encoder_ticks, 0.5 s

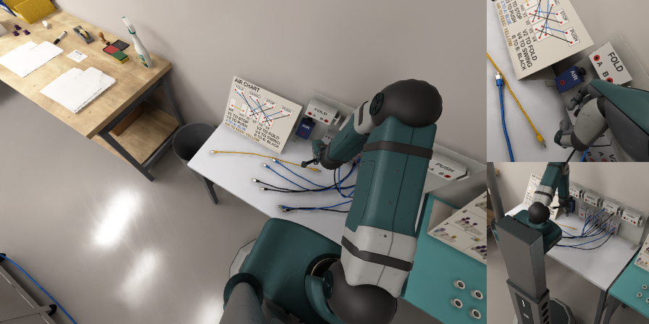R joints -16 55 117 -32 -14, 539 148 1009, 9 -12 -99, 89 46 3, 12, tips 17 27 107, 17 66 108, 6 43 74. Torso joints 915. Base. Camera -7 204 1846, 38 22 -90, 50 -86 0
1862,2678,3385,1681,1893,12,17,27,107,17,66,108,6,43,74,915,0,0,2048

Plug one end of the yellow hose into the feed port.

1955,2813,3282,1657,1840,12,17,27,106,17,66,108,6,43,75,915,0,0,2048
